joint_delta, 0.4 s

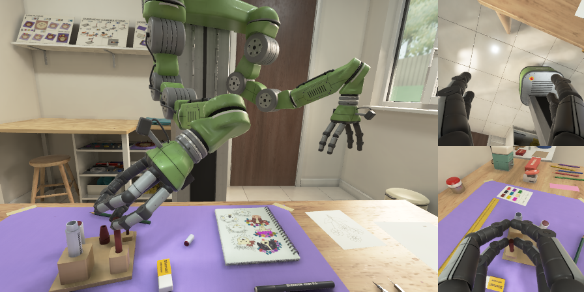R joints -3 -4 65 34 89 111 -41, 560 -377 116, 8 -82 -57, -100 -9 0, 0, tips 18 -7 146, 18 6 146, -18 11 147, -18 -11 147. L joints 25 -36 90 61 66 -155 131, 399 349 132, 0 0 -100, 0 -100 0, 126, tips 18 74 147, 18 -74 147, -18 -74 147, -18 74 147. Torso joints 644. Base. Camera 914 -351 301, -89 39 -23, 40 92 3

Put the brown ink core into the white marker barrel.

R501486565509473548426500t500502499i500497499m500492497r500508497 L500499500501500500500500 B500500500
